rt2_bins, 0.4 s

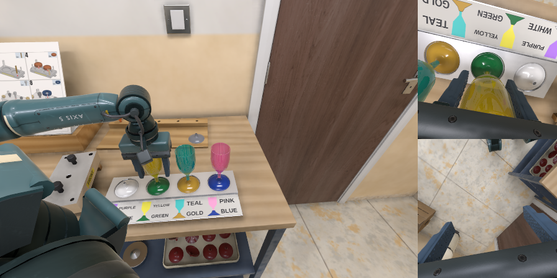R 375 -250 332, 0 0 -100, 0 100 0, 110. L 293 362 73, 1 0 -100, -63 78 -1, 59. Base. Head 35 38. Camera 98 46 451, 65 45 -61, 57 -82 0

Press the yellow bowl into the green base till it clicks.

0 128 128 128 128 128 128 0 132 130 150 129 128 128 100 128 128 128 128 128
